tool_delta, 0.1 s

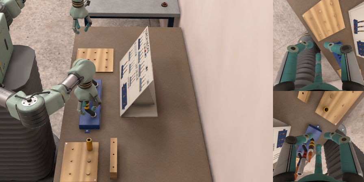R -179 1168 1013, -1 100 0, -100 -1 -4, 36, tips 0 -26 147, 23 13 147, -22 13 146. L -263 1130 1541, 0 100 0, 100 0 4, 35, tips 0 26 146, 22 -13 146, -22 -13 146. Base. Camera 1375, 2 72 69, 100 -3 0

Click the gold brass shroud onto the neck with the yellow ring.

R543497549501500500500t500500500i500500500m500500500 L500500500500500500501t500499500i500501499m500501500 B500500500
